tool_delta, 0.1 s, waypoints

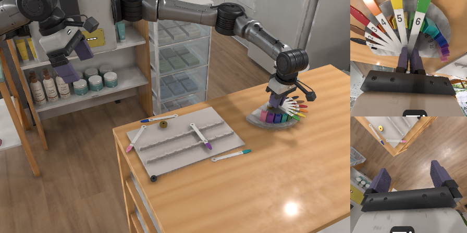R -242 432 725, 34 94 -2, -14 3 -99, 94. L 353 710 944, -7 99 11, -83 0 -56, 11. Base. Camera 768, 0 64 77, 100 0 0

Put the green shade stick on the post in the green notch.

R500500500 L500500502500501500509 B500499500
